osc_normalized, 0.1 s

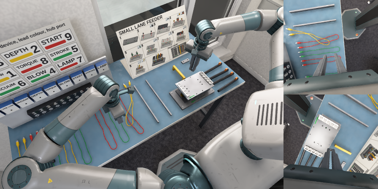R 519 -231 1019, 0 -1 -100, 94 33 0, 8. L 450 277 1039, 0 0 -100, -100 0 0, 32. Base. Camera 96 315 1775, 47 -23 -85, -50 -87 -4

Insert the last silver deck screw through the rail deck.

[-0.042, 0.050, 0.037, 0.002, -0.005, 0.197, 1.00, 0.000, 0.000, 0.000, 0.000, 0.000, 0.000, 0.50, 0.000, 0.000, 0.000]
